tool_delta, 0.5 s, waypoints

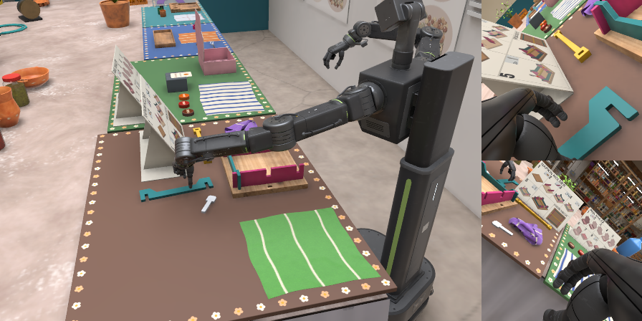R 402 620 1821, -17 98 -3, -98 -18 -13, 26, tips 13 20 104, 20 58 106, 5 59 105, -8 33 55, -18 33 50. L -201 805 1193, 0 100 1, 31 1 -95, 50, tips 13 -8 105, 20 -70 105, 5 -70 106, -8 -34 55, -18 -33 50. Base. Camera 851, -1 52 85, 100 2 0

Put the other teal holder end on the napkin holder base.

R499499501500500500499t500500500i500501500r500500500l500500500 L500500515499499500499t500500500i500500500m500500500r500500500l500500500 B500500500
